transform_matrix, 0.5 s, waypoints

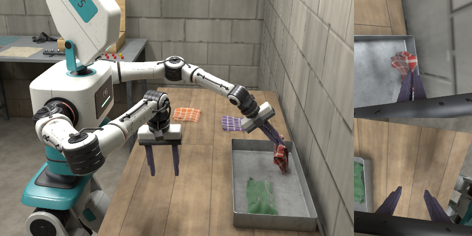R 384 -177 162, 7 14 -99, -100 -2 -7, 66. L 785 171 110, 67 2 -74, 74 2 67, 5. Base. Camera 571 -1337 876, -12 91 -41, 99 13 0
right matrix: 0.034 -0.997 0.066 0.384 -0.990 -0.025 0.142 -0.177 -0.140 -0.071 -0.988 0.162; gripper: 0.066
left matrix: -0.024 0.742 0.670 0.785 1.000 0.018 0.017 0.171 0.001 0.670 -0.742 0.110; gripper: 0.005
base: 0.000 0.000 0.000

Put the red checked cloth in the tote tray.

right matrix: 0.034 -0.997 0.067 0.384 -0.990 -0.024 0.142 -0.178 -0.140 -0.071 -0.988 0.162
left matrix: -0.022 0.825 0.564 0.724 1.000 0.019 0.011 0.170 -0.002 0.564 -0.826 0.062; gripper: 0.000
